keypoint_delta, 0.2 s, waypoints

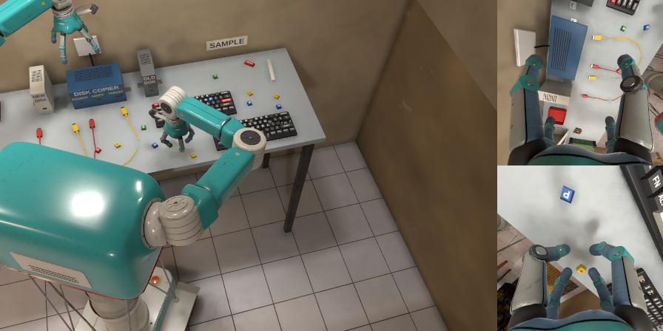R -178 1322 966, 0 100 1, 94 0 35, 44, tips 0 -29 123, 28 0 123, 0 29 123, -29 0 123. L -499 1073 1154, 0 100 0, 97 0 -26, 126, tips 0 73 123, 73 0 123, 0 -73 123, -73 0 123. Base. Camera 2194, 4 83 55, 100 -5 0

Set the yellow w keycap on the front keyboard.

R506499498500501500500501501t500500500i500500500m500500500r501500500
